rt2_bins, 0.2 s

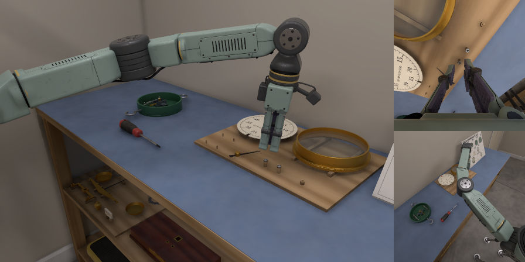R 778 -326 83, -6 9 -99, -86 -51 0, 20. Base. Camera 201 -767 444, 56 71 -42, 77 -63 -3

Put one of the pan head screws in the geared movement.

0 128 128 111 128 128 128 212 128 128 128
